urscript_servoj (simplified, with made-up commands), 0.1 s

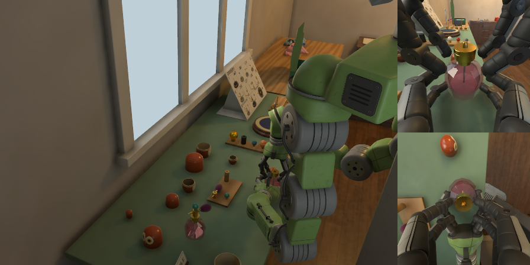R joints -14 -21 54 74 126 140 -69, 422 -113 916, -4 -1 -100, -87 -48 4, 38, tips 19 -27 147, 18 27 147, -18 27 146, -18 -27 147. L joints -27 -13 6 79 97 -36 1, 428 -124 856, 48 -83 -29, -86 -50 -1, 60, tips 19 38 146, 18 -38 147, -18 -38 146, -18 39 145. Torso joints 809. Base. Camera -319 790 1766, 70 -50 -51, -57 -82 2
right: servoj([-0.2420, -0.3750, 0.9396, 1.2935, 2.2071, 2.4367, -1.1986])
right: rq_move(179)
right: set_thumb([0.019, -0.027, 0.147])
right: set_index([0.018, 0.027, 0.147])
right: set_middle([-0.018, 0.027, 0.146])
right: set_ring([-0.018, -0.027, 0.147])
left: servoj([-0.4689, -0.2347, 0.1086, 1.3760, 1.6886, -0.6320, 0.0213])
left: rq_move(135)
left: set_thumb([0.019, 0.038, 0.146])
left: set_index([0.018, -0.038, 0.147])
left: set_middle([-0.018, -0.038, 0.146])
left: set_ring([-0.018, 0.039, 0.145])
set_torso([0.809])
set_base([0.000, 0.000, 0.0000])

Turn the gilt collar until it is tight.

right: servoj([-0.2457, -0.4506, 1.0321, 1.2547, 2.2223, 2.3895, -1.6454])
right: set_thumb([0.019, -0.028, 0.147])
right: set_middle([-0.018, 0.026, 0.147])
right: set_ring([-0.018, -0.026, 0.147])
left: servoj([-0.4683, -0.2308, 0.1010, 1.3693, 1.7037, -0.6334, 0.0058])
left: rq_move(165)
left: set_thumb([0.018, 0.010, 0.138])
left: set_index([0.023, 0.003, 0.133])
left: set_middle([-0.013, 0.004, 0.133])
left: set_ring([-0.013, -0.003, 0.132])
set_base([0.000, 0.000, 0.0001])
